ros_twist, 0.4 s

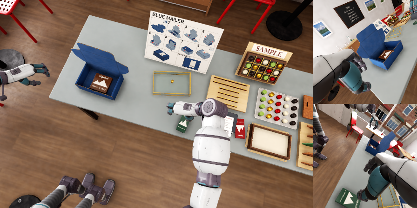R 645 -485 953, -1 0 -100, 13 99 0, 75, tips 22 10 153, 30 105 155, 6 106 154. L 622 287 971, 23 -13 -97, -84 48 -26, 45, tips 22 -25 153, 30 -90 154, 6 -91 154. Base. Camera 377 -411 1936, 29 6 -96, 29 -96 2

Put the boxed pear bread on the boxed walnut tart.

right_twist: {linear: {x: -0.011, y: -0.094, z: -0.127}, angular: {x: 0.00, y: 0.00, z: -0.02}}
right_gripper: {position: 0.075}
right_thumb: {thumb_x: 0.000, thumb_y: 0.000, thumb_z: 0.000}
right_index: {index_x: 0.000, index_y: 0.000, index_z: 0.000}
right_middle: {middle_x: 0.000, middle_y: 0.000, middle_z: 0.000}
left_twist: {linear: {x: 0.000, y: 0.000, z: 0.000}, angular: {x: 0.00, y: 0.00, z: 0.00}}
left_gripper: {position: 0.045}
left_thumb: {thumb_x: 0.000, thumb_y: 0.000, thumb_z: 0.000}
left_index: {index_x: 0.000, index_y: 0.000, index_z: 0.000}
left_middle: {middle_x: 0.000, middle_y: 0.000, middle_z: 0.000}
cmd_vel: {linear: {x: 0.000, y: 0.000}, angular: {z: 0.000}}
